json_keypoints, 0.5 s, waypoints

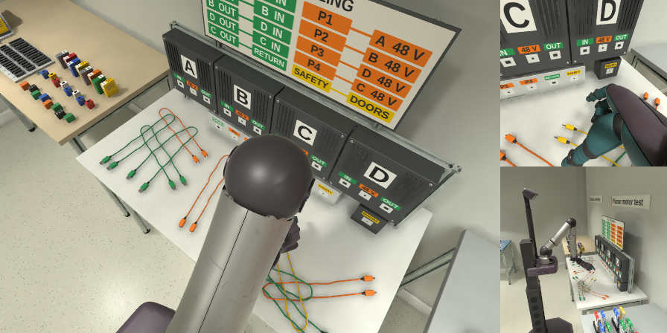R 491 85 964, 33 46 -82, 80 -60 -1, 72, tips 15 -12 123, 15 105 124, 6 43 75, -10 40 66, -21 39 60. Base. Camera 157 -41 1760, 46 32 -83, 60 -80 3
{"arm": {"points": [451.4, 29.7, 1062.8, 454.9, 112.8, 965.0, 528.1, 57.7, 963.7], "thumb": [15.1, -12.3, 123.0], "index": [15.1, 105.4, 123.7], "middle": [6.1, 43.3, 74.5], "ring": [-9.8, 40.0, 66.0], "little": [-21.5, 39.3, 59.7]}, "base": [0.0, 0.0, 0.000]}

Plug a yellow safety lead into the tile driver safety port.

{"arm": {"points": [446.3, 24.4, 1060.3, 451.9, 106.9, 962.0, 524.3, 50.7, 961.7], "thumb": [14.9, -12.0, 123.1], "index": [15.4, 105.7, 124.2], "middle": [6.2, 43.9, 74.9], "ring": [-10.0, 39.8, 67.0], "little": [-21.3, 39.4, 59.7]}, "base": [0.3, -0.1, -0.001]}
